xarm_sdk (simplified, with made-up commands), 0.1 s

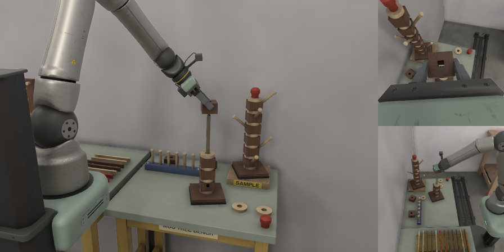R 482 -304 1089, 21 -66 -72, -95 -31 0, 54. Base. Camera -635 -524 1391, 92 24 -32, 25 -97 1
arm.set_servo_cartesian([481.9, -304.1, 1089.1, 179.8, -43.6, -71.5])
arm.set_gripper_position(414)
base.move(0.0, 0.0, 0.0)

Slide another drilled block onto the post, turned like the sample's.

arm.set_servo_cartesian([481.6, -303.7, 1078.2, 179.7, -43.6, -71.5])
arm.set_gripper_position(337)
base.move(0.0, -0.2, 0.0)
